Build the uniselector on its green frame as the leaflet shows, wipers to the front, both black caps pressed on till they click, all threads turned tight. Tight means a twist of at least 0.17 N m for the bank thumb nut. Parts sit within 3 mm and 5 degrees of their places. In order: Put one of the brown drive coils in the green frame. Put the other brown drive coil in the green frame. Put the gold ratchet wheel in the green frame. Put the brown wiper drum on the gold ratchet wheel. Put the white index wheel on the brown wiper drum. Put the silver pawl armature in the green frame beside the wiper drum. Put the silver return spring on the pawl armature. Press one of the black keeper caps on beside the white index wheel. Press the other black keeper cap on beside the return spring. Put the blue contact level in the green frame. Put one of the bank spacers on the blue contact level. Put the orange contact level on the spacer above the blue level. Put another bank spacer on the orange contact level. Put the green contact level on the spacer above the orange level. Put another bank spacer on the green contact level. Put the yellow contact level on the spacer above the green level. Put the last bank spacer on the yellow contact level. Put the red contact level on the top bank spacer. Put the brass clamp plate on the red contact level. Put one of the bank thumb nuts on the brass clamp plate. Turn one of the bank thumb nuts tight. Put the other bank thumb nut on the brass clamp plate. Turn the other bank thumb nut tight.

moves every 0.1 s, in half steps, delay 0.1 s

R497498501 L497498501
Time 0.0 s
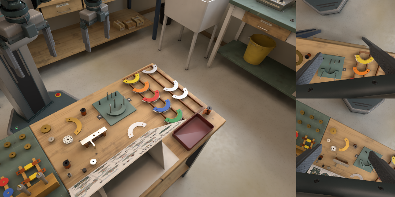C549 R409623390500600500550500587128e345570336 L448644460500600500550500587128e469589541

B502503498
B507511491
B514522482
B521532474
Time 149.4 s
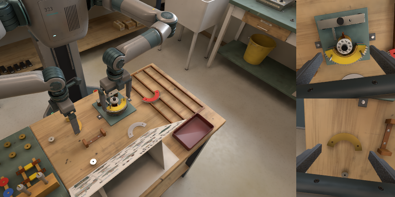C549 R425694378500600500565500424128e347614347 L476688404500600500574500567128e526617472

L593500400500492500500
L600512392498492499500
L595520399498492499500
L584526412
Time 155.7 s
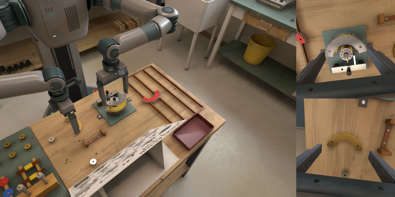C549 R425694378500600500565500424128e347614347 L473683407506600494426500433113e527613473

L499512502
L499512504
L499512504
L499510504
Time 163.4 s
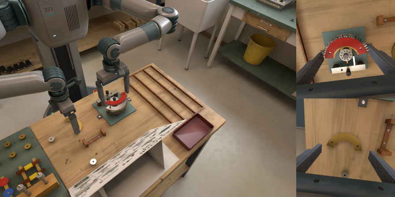C549 R425694378500600500565500424128e347614347 L474681406506600493426500433123e527613473

hold
L501500503
L500504504
L500508504
L500512504
L500512504
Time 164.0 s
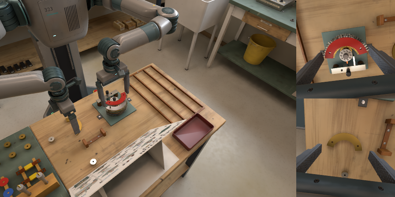C549 R425694378500600500565500424128e347614347 L474682406506600493426500433123e527614473

L500512504
L499512502
L499512502
L499510502
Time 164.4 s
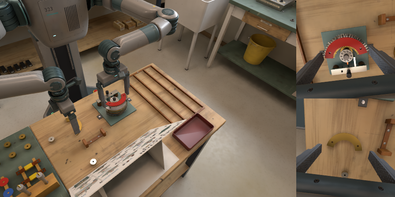C549 R425694378500600500565500424128e347614347 L474685407506600493426500433123e527615474

hold
hold
L499498504
hold
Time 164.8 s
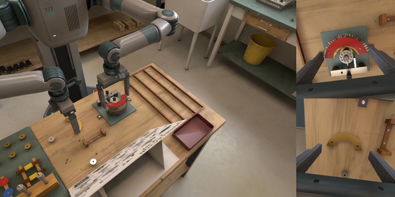C549 R425694378500600500565500424128e347614347 L474686407506600493426500433123e527616474

hold
R499508502 L497508503
R497522503 L497518503502500501500
R497540503500502500500 L497524501508500507500
R494550504 L499522502512500513500
R497544503 L497514501510500512500
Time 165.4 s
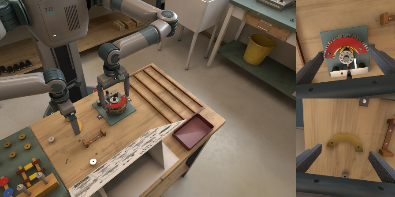C549 R425699378500600500565500424128e347617347 L474689407504600496426500433123e527618473

R497534503 L499506502506500507500
R499518502
hold
hold
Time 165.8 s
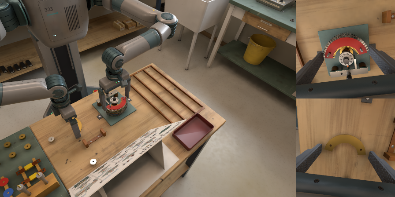C549 R424705378500600500565500424128e347620348 L474690407500600500426500433123e527619473

hold
hold
R499498502500500500477 L499500502500500500510
hold
hold
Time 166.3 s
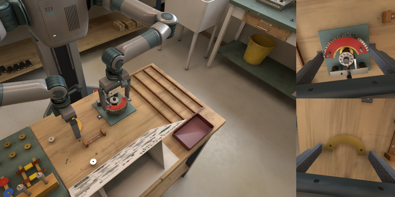C549 R424705378500600500565500424113e347620348 L474690407500600500426500433128e526619473

hold
L499490502
L501476503
R501490503 L508452512
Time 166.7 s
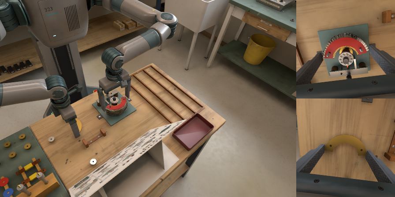C549 R424705378500600500565500424113e347620348 L474689407500600500426500433128e526618473

R500478504 L522426527
R502452505500502500500 L547418552
R502422505500506500500 L574430583e555454593
R518400513500524500500 L596452604
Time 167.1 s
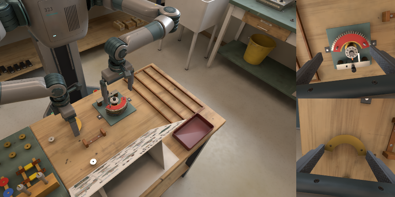C549 R424699378500600500564500423113e346617347 L480678413501600500426500433128e532611481

R546392530501550498500e548442499 L608472617
R580402549501578496500e587446503 L609486620e560500648
R605426563502600494500e615454507 L610496618e548508650
R616452571502612494500e629472514 L608506617e540514650
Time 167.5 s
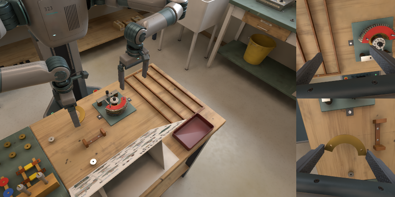C549 R435683384502600500531500405113e357608348 L498674433500600499426499433128e542609506

R620466573501616492500e638478524 L607506615
R622476573499618491500 L600510610
R624484574497616490500 L589516599
R622490573498608493500 L570520580
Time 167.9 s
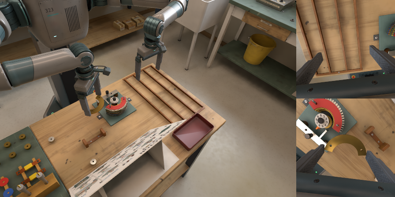C549 R455678396505600497464499407113e381605352 L515676451500600499426499433128e546612530

R610498567498590495500 L547524556
R589506555498568495500 L527520531
R558514534498540495500 L510512514
R530516518500520496500
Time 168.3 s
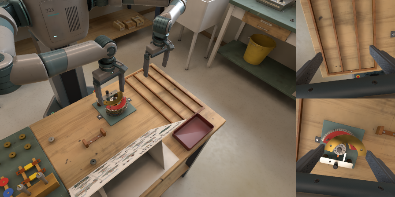C549 R472679406505600493428499431113e400605360 L522680458500600500426500433128e546614539

R511512506
hold
hold
hold
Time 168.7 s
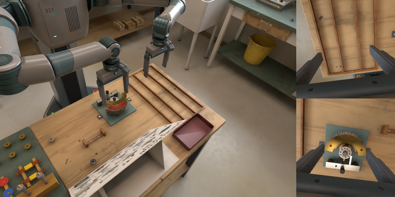C549 R474681407506600494426500433113e401606361 L522680458500600500426500433128e546614540

R497498501
L498498499
hold
R496498500
R494498498 L496498499
R493498497
